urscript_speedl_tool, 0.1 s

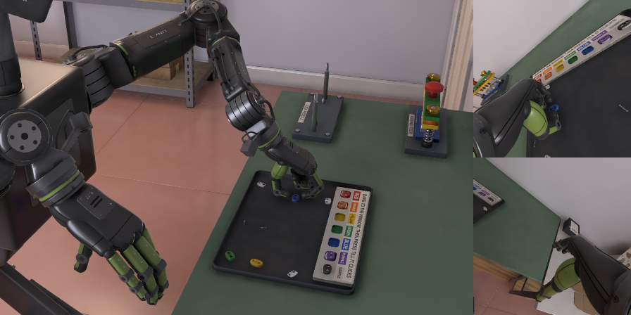R -153 577 658, 0 100 0, 94 0 -33, 96, tips 15 -12 123, 21 106 124, 4 106 125, -13 107 122, -28 104 102. L 128 782 1129, 4 100 0, -99 3 14, 10, tips 18 -29 106, 18 -65 108, 6 -44 74, -10 -40 66, -22 -39 59. Base. Camera 789, 0 52 86, 100 0 0

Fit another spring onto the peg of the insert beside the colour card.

speedl(in_tool([0.000, 0.000, 0.000, 0.00, 0.00, 0.00]), a=5) # right
rq_move(0) # right
set_thumb([0.000, 0.000, 0.000]) # right
set_index([0.000, 0.000, 0.000]) # right
set_middle([0.000, 0.000, 0.000]) # right
set_ring([0.000, 0.000, 0.000]) # right
set_little([0.000, 0.000, 0.000]) # right
speedl(in_tool([0.021, 0.015, -0.028, -0.01, 0.00, 0.28]), a=5) # left
rq_move(229) # left
set_thumb([0.000, 0.000, 0.000]) # left
set_index([0.000, 0.000, 0.000]) # left
set_middle([0.000, 0.000, 0.000]) # left
set_ring([0.000, 0.000, 0.000]) # left
set_little([0.000, 0.000, 0.000]) # left
set_base([0.000, 0.000, 0.00])
